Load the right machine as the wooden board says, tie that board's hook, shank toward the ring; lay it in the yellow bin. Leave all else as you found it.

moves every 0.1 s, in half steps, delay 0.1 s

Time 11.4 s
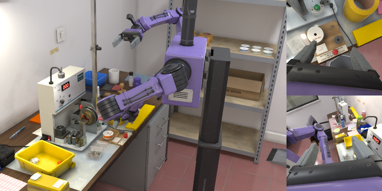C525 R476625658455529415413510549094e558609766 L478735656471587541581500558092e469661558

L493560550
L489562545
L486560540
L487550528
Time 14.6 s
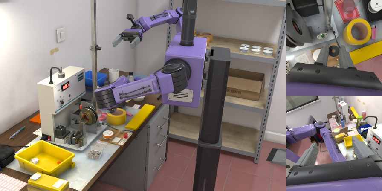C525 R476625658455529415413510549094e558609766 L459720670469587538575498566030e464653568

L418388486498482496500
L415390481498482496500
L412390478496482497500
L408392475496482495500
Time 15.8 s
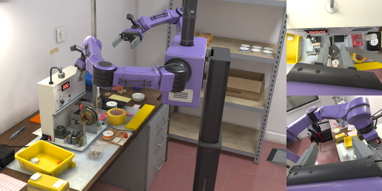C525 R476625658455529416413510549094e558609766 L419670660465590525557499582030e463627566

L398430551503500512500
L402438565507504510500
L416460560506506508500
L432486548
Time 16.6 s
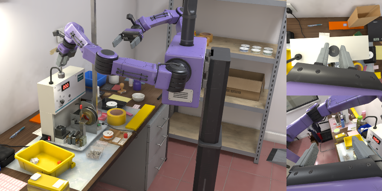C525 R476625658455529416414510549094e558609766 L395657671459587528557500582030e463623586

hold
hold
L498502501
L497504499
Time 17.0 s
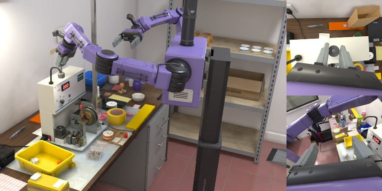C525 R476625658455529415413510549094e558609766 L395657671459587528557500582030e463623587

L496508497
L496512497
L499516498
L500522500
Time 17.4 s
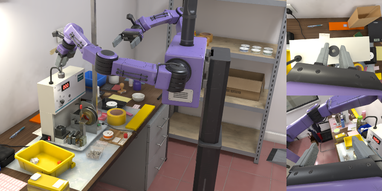C525 R476625658455529415413510549094e558609766 L394658671459587528557500582030e463623587

L500528500
L500536500
L500544500
L500544500
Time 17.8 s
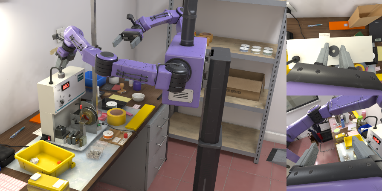C525 R476625658455529415413510549094e558609766 L394662671459587528557501582030e462625586

L500536500
L500528500
L500516500
hold
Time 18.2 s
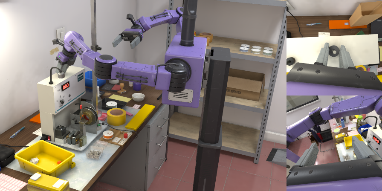C525 R476625658455529415413510549094e558609766 L394668671459587528557500582030e462628585

hold
hold
hold
L500500500502500499516
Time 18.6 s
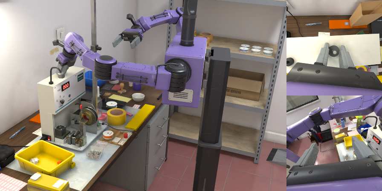C525 R476625658455529415413510549094e558609766 L394669671459587528557501582030e462629585

hold
hold
hold
L502490499
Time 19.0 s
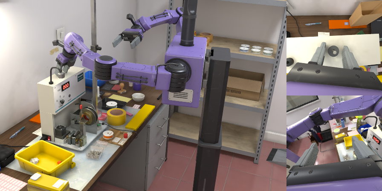C525 R476625658455529415413510549094e558609766 L394669671459587529558500582046e462629585

L505472496
L510442493
L516412488
L528412480497498499500
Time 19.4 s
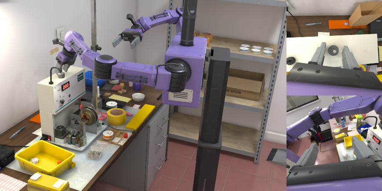C525 R476625658455529415413510549094e558609766 L395666671459587529557500582046e462627584

L543440470496496497500
L561488460495494494500
L575536453494492492500e498510432
L586568452493492490504
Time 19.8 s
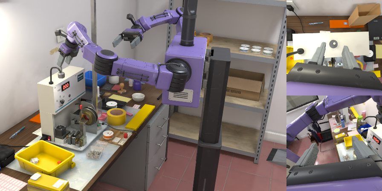C525 R476625658455529415413510549094e558609766 L400656667460587527556500583046e463621580

L592588456492492493500
L594596464493494495504
L594602475
L594606484497496499504
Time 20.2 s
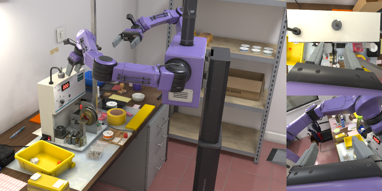C525 R476625658455529415413510549094e558609766 L413667660462589523553501585054e462625569

L593608491
L593608491500498500504
L594604488503500501500
L598602482503502501505
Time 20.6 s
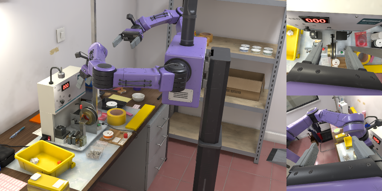C525 R476625658455529415413510549094e558609766 L427683658461590521551502586062e463631564

L602600478e508550470
L601598474504502498500e510554471
L595600477504504498500
L587604478503504496503
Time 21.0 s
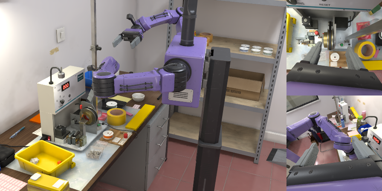C525 R476625658455529415413510549094e557609766 L442698655461589523552501585067e464638560

L578608483502506499500
L568616485502506499500
L557622488504506503500
L550628489504506505500
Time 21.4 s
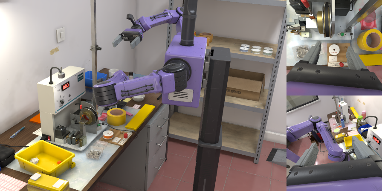C525 R476625658455529415413510549094e557608766 L454714652462589525554500584070e465647558

L546630489504506509500
L540610490503506507500
L528572493
L514536498
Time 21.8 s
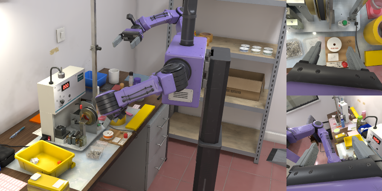C525 R476625658455530416413510549094e557608766 L461734651460587527556500583070e468657558

hold
hold
hold
hold
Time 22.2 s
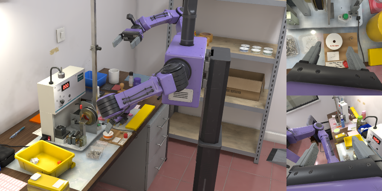C525 R476625658455529415413510549094e557608766 L463738650459587528557500582070e469659559

L486530509
L474558519e510536520
L467574524
L469570524
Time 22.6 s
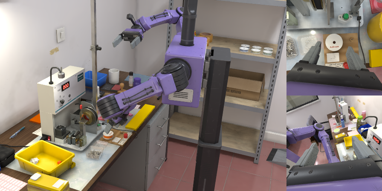C525 R476625658455529416413510549094e557608766 L462741651459587528557500582070e469661560

L475554517
L484538512
L490522507
hold
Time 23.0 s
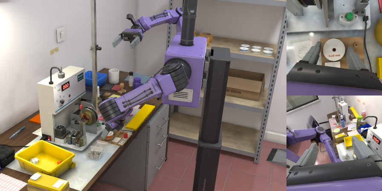C525 R476625658455529416414510549094e557608766 L457751654459587528557500582070e470667564

hold
hold
hold
L500498500501500502460
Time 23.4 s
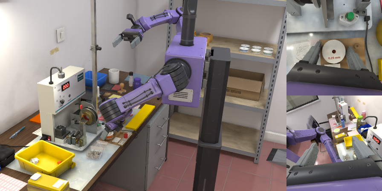C525 R476625658455529415413510549094e557608766 L457752655459587528557500582070e471667565

L500498500501500502460
L500500500500500500460
L499500498500500500490
L499490498500500500490
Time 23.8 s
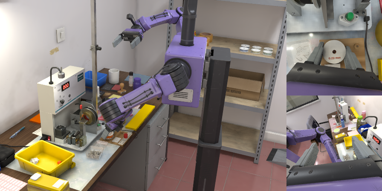C525 R476625658455529415413510549094e557608766 L457752655459587529557500582056e471667564

L500472500500500500490
L500448500
L500426500
L500426500
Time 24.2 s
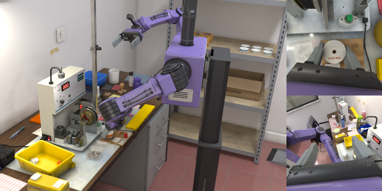C525 R476625658455529415413510549094e557608766 L457749655459587529557500582056e470666564

L502448499
hold
hold
hold
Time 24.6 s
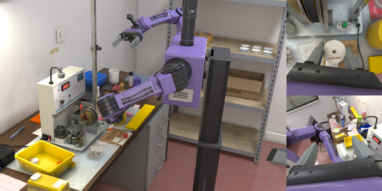C525 R476625658455529415413510549094e557608766 L457740655459587529557500582056e468661562

hold
L497458495499496494500
L496418491501492488500
L490382485500490487500
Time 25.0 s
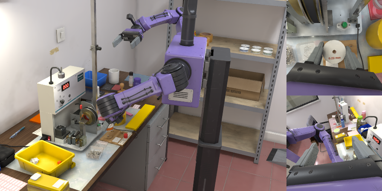C525 R476625658455529415413510549094e557608766 L457740655459587529557500582056e468660562

L485370483498492487500
L476368483497500495500e492428469
L465370488495506503500e493432477
L451380504496510506500e493438490
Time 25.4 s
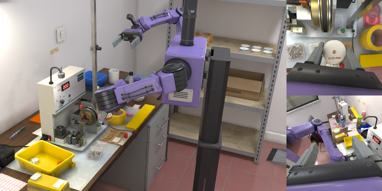C525 R476625658455529415413510549094e557609766 L455721652464589527554496584056e466650557

L438392523499512507500
L424410545503510505500
L413424559505510506500
L402430558
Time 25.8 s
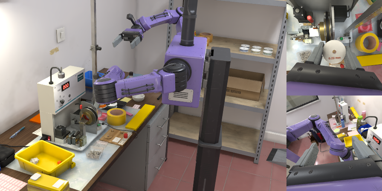C525 R476625658455529415413510549094e557609766 L446704654462588528558499581056e465641556

L395428548504500505500
L399420531503496501500
L410408512501492497500
L429396494499490494500
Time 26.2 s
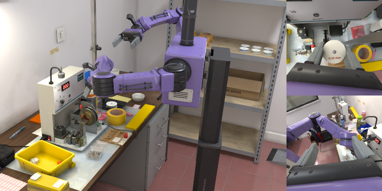C525 R476625658455529416414510549094e557608766 L431693663461587530560499580056e463637563

L442386486500490491500
L443384487501492493500
L435386498501494497500
L422396513504498503500
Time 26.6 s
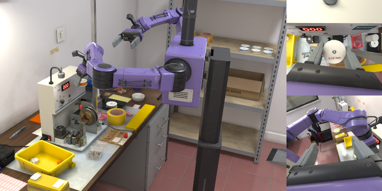C525 R476625658455529416413510549094e557608766 L421677661463589528555497583056e463629565

L411404527503500505500e496472557
L402414540500504509500e499472576
L399426548498506510500
L409456546498506510500
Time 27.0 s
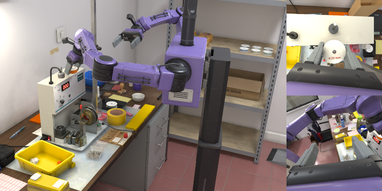C525 R476625658455529416414510549094e558608766 L408662664462588529555497583056e462624572

L427484537
L451502523
hold
L488504503499500503500
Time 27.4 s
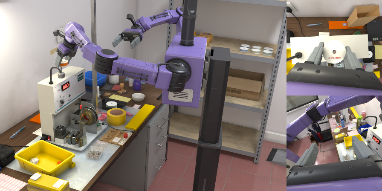C525 R476625659455529416414510549094e558609766 L396657671460587529557499582056e463622585

hold
hold
hold
L500506500
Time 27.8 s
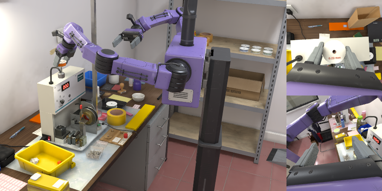C525 R476625658455529416413510549094e558609766 L394657671459587528557500582056e463622586

L500510500
L500514500
L500518500
L500524500
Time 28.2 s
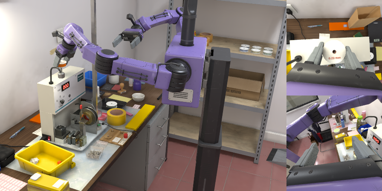C525 R476625658455529415413510549094e558609766 L394658671459587528557500582056e463623586

L500532500
L500540500
L500546500
L500542500
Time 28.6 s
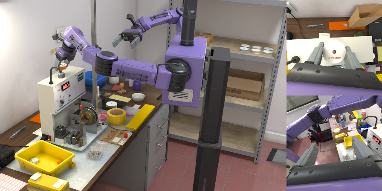C525 R476625658455529415413510549094e558609766 L394663671459587528557500582056e462625586

L500534500
L500522500
hold
hold
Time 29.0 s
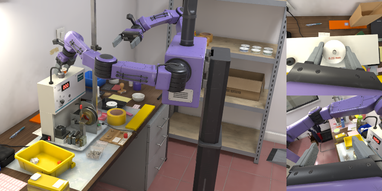C525 R476625658455529415413510549094e558609766 L394668671459587528557500582056e462627585

hold
hold
L500498500500500500516
hold
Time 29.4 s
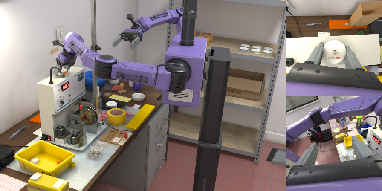C525 R476625658455529415413510549094e558609766 L394669671459587528557500582056e462628585

hold
hold
L502490499
L505470496
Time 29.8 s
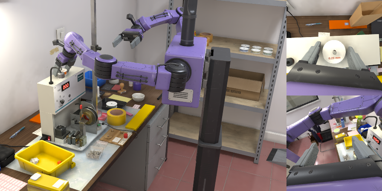C525 R476625658455529415413510549094e558609766 L394669671459587528557500582072e462628585

L510442493
L516412488
L529412477499498503500
L544442466498496505500
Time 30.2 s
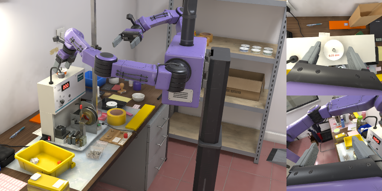C525 R476625658455529415413510549094e558609766 L395662671459587528557500582072e462624584

L562488455495492509497
L576532446494490512500
L588562447493490512500
L594580451493492512500e504522425
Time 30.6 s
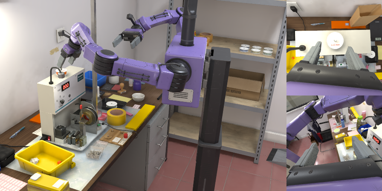C525 R476625658455529415413510549094e558609766 L403656665454585526555504584069e463620575

L595590461494492510495
L594602470496494506500
L591610481497494504497
L592614489
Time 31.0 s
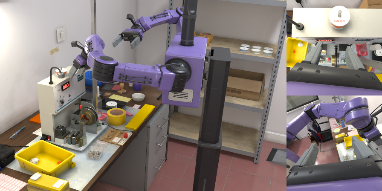C525 R476625658455529415413510549094e558609766 L417669658448583521550510586064e463623565

L593612495499496498497
L598608497
L600606496500496496497
L604604495499496494500
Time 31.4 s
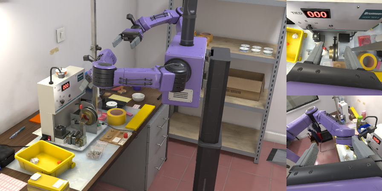C525 R476625658455529415413510549094e557609766 L431686657447583519548511587058e463629563

L606600494501496493497
L607596493501496493500
L607596493503496492500e499556516
L607596491503496492500
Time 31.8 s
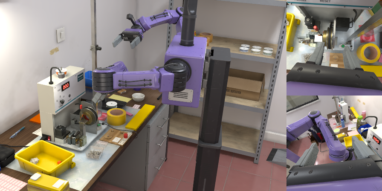C525 R476625658455529415413510549094e557609766 L446701656449584519547509588052e462635565

L607598493504498494500
L607598491504496494500
L608598490504496494497
L610596489505496493500
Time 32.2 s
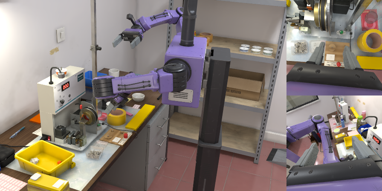C525 R476625658455529415413510549094e558609766 L462716655452585519545506589052e463644569

L609594488
L610592485506498495500
L593576486505498496500
L565548491
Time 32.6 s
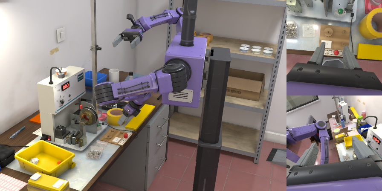C525 R476625658455529416413510549094e558609766 L479731653454586520544502590049e464654574

L533524495
hold
hold
hold
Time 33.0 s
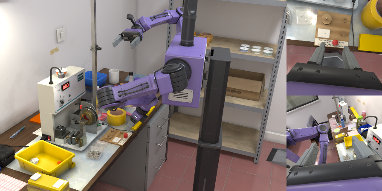C525 R476625658455529415413510549094e558609766 L487737652455587521543501590049e466659577

hold
L487530511500500500495
L476558520
L467576524
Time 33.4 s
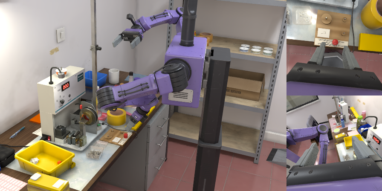C525 R476625658455529415413510549094e558609766 L487738652455587521543500590044e466659577

L468572522
L474556515
L480538510502500499500
L489522505
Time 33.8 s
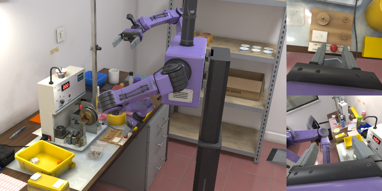C525 R476625658455529416414510549094e558609766 L482749655455587521543501590044e468665579

L495510503
hold
hold
hold
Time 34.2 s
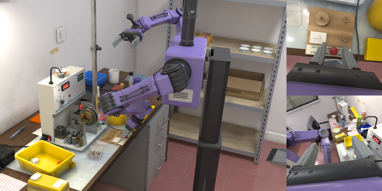C525 R476625658455529416413510549094e558609766 L481751656455587521543500590044e469667578

L500500500500500500460
L500500500500500500460
L500500500500500500460
L500500500500500500490
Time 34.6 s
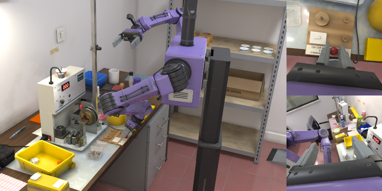C525 R476625658455529415413510549094e558609766 L481751656455587522543500590021e469667578

L500488500500500500490
L500470500500500500490
L500446500
L500426500
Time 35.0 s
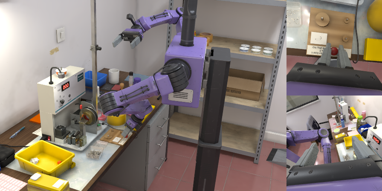C525 R476625658455529415413510549094e558609766 L481750656455587522543500590021e469666578

L500428500
hold
L500474500
hold
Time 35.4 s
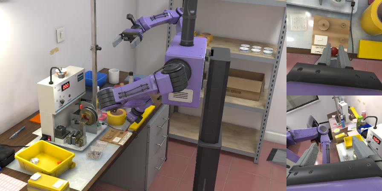C525 R476625658455529415413510549094e558609766 L481740656455587522543500590021e466660577

hold
hold
hold
L473468504499500503500
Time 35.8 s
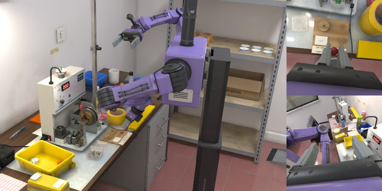C525 R476625658455529415413510549094e558609766 L481739656455587521543500590021e466660577

L444436507499502503500
L417408511
L406396512499502503500
L405390510500502504500
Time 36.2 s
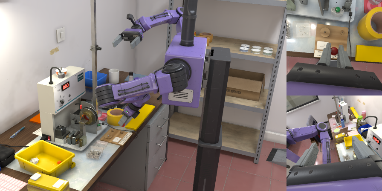C525 R476625658455529415413510549094e558609766 L474732657454586521544501590021e464655575

L407386509501502506500
L408382507501502506500
L410382507501502506500
L408384507501502506500
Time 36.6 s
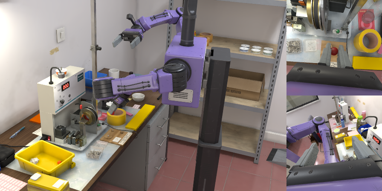C525 R476625658455529415413510549094e558609766 L460715659453585522545502590021e462644570

L405390506501502506500
L396398505500502504500e502460477
L391404504500504504500
L385406502500504504500
